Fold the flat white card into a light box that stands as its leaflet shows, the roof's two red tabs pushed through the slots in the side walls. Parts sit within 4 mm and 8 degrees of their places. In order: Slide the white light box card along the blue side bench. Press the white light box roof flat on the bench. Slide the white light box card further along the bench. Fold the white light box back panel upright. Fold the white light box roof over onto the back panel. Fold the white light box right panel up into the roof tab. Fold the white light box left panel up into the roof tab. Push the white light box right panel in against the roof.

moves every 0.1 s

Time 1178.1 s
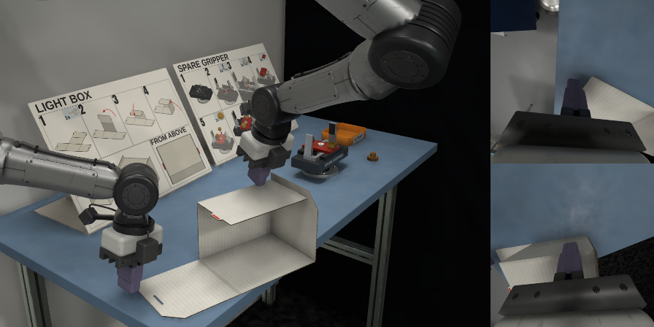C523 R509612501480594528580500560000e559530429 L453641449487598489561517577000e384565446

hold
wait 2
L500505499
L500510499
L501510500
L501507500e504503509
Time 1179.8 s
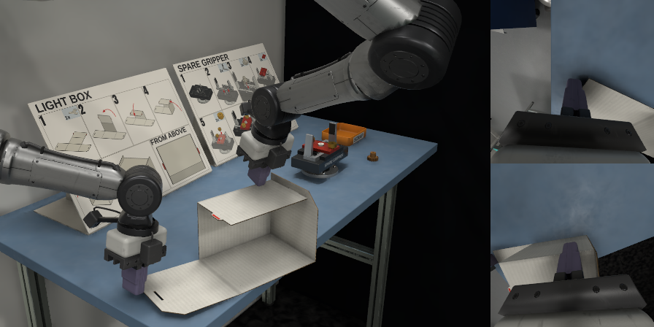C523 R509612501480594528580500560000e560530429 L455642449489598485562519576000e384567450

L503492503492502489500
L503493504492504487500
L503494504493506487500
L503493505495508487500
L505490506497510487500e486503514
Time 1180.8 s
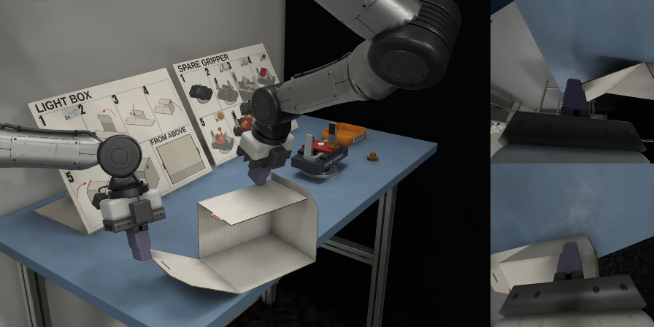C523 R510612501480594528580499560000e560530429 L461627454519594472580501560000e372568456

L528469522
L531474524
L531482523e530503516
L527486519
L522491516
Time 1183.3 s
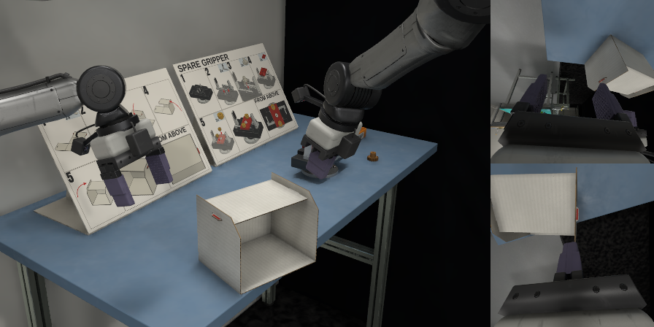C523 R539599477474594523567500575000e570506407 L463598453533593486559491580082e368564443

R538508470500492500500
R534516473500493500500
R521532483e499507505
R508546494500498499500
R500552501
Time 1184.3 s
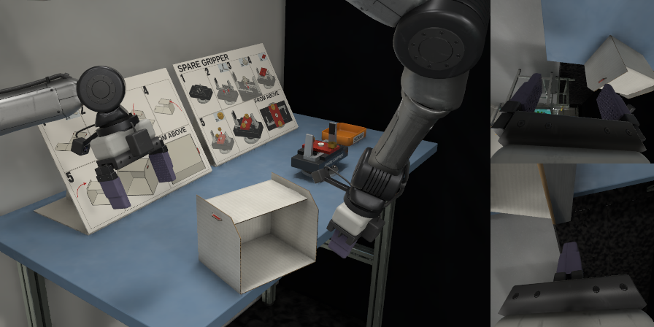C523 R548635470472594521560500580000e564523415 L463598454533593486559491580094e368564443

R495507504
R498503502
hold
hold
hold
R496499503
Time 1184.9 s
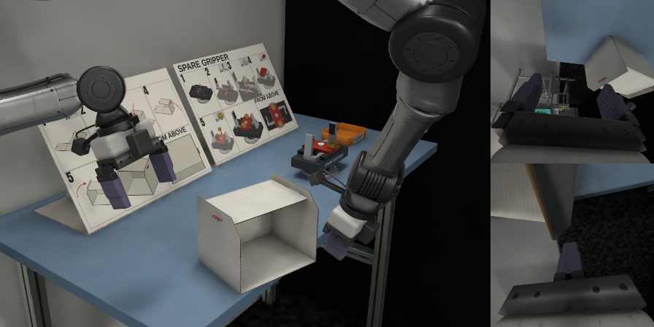C523 R546637471473594521560500580000e563525417 L463598454533593486559491580094e368564443

R491499507
R488499509
R488499509e500501509
R488500509499500500500
R488500509
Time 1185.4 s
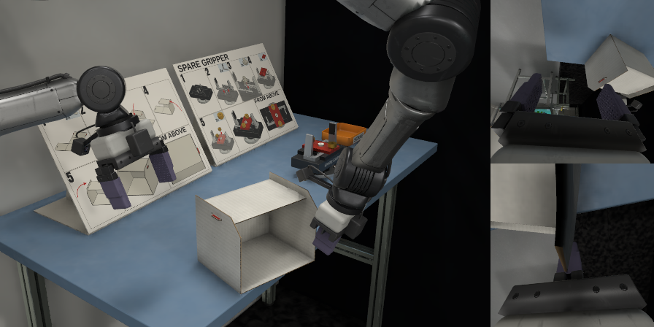C523 R540636475473594520560500580000e563525421 L463598453533593486559491580094e368564443

R488500509 L500500500
R489500509
R488500509
R488500509
R488500509
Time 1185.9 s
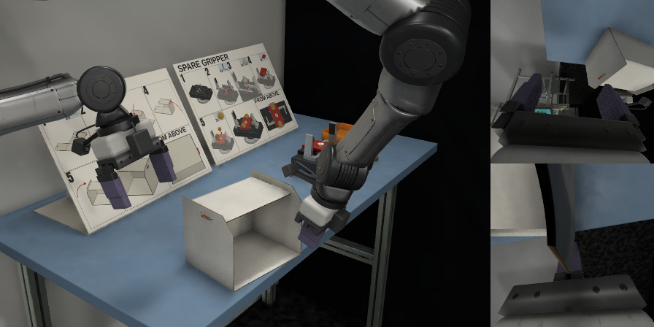C523 R534636480473594520560500580000e561528424 L463598453533593486559491580094e368564443

R489500509
R489500508
R491500506
R499500500
R508500494
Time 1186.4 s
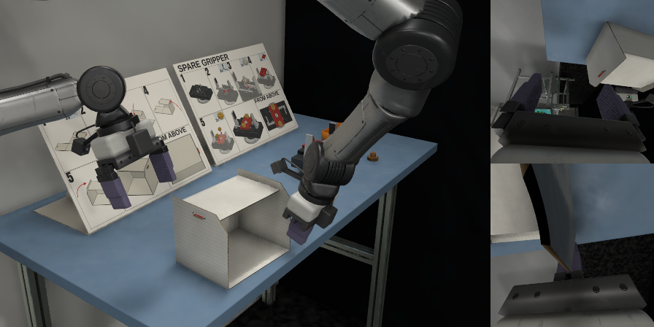C523 R529636484473594520560500580000e560529426 L463598453533593486559491580094e368564443

R514500490
R514500489
R509500493
hold
hold
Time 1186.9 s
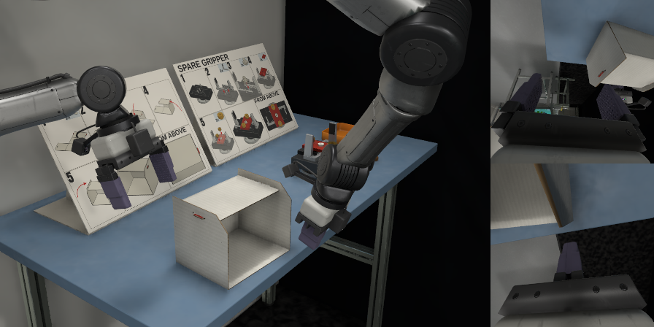C523 R535636480473594520560500580000e561527423 L463598453533593486559491580094e368564443

hold
R507491500501500500540
R514481499501500499540
R522472498501501498540
R526466498502500497540e514473486
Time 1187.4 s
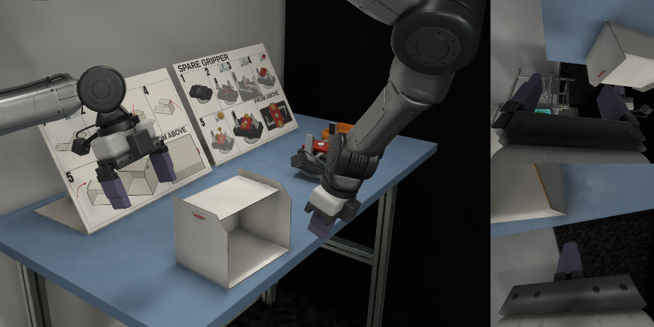C523 R540629479474594521560498580000e565522419 L463598453533593486559491580094e368564443

R529461498502500497540e514469483
R530460498502500497540e512469481
R527463498502500498540
R523468498502500498540
R518476498501500498540
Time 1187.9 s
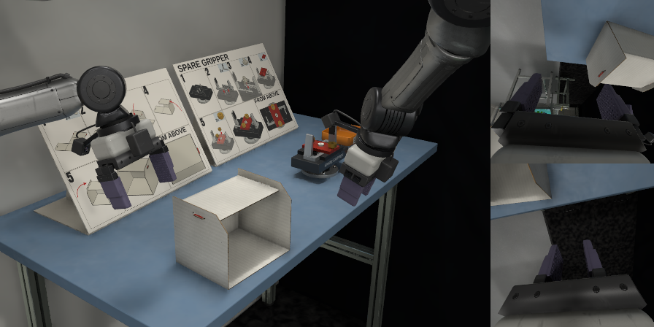C523 R555608478480595525560492579042e571506410 L463598453533593486559491580094e368564443

R513484499501500499540
R506491500501500500540
R501497500500500500534
hold
hold
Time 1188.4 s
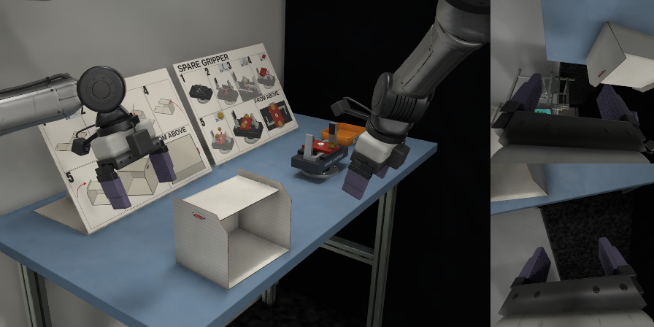C523 R558604478480595526560491579087e571503407 L463598453533593486559491580094e368564443

hold
hold
hold
hold
hold
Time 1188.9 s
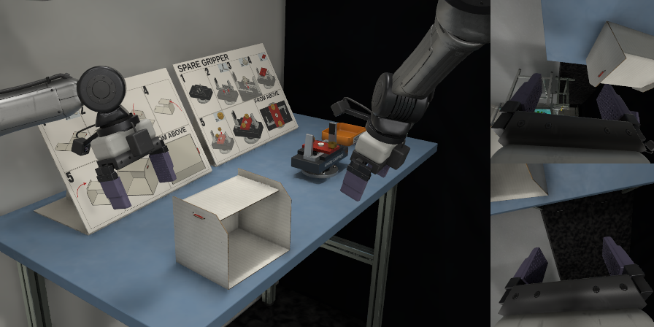C523 R558604478481595526560491579094e571503407 L463598453533593486559491580094e368564443

hold
hold
hold
hold
hold
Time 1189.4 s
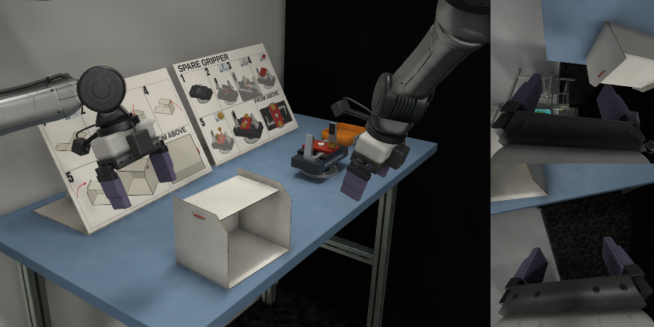C523 R558604478481595526560491579094e571503407 L463598453533593486559491580094e368564443

done
